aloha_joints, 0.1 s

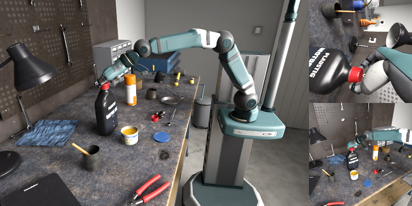R joints 72 25 74 25 -59, 257 -680 1098, -34 -62 -71, 88 -48 0, 24, tips 15 19 124, 15 71 125, 7 44 71. Torso joints 497. Camera 1080 -352 1400, -90 -11 -42, -12 99 0
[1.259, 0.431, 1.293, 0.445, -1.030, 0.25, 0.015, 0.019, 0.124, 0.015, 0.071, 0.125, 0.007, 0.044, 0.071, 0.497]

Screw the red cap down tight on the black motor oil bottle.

[1.269, 0.512, 1.113, 0.655, -0.841, 0.10, 0.016, 0.026, 0.124, 0.016, 0.065, 0.124, 0.007, 0.044, 0.068, 0.497]
